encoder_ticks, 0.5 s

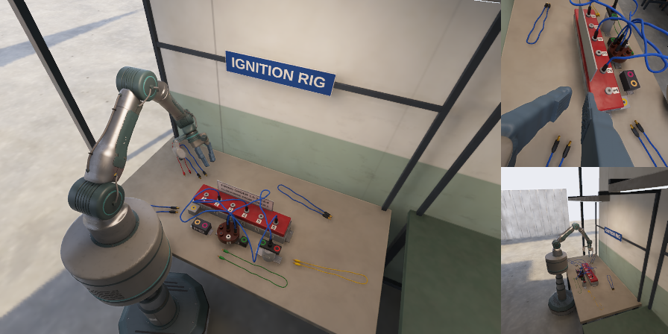R joints 15 48 100 -41 56 -30, 475 -262 198, -39 -46 -80, -72 69 -4, 23. Torso joints 330. Base. Camera -488 -532 1179, 70 4 -71, 7 -100 2
2223,2595,3191,1584,2690,1704,23,330,0,0,2048

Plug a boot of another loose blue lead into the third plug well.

2110,2848,2917,1519,2922,1708,23,330,0,0,2048
